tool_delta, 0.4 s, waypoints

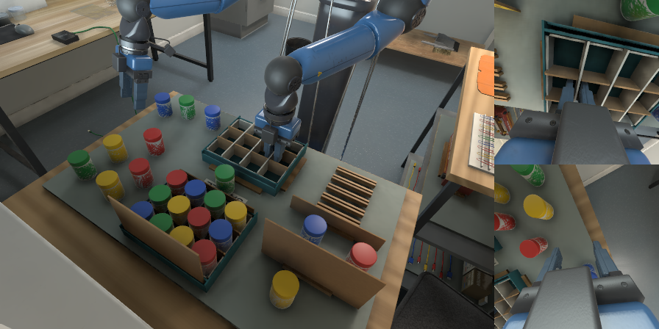R -286 432 637, -21 96 -20, -68 0 73, 62. L 84 504 507, 1 100 0, -85 1 53, 15. Base. Camera 546, 3 73 69, 100 -4 0

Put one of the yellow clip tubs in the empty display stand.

R501500500 L501500487500501500500 B500500500
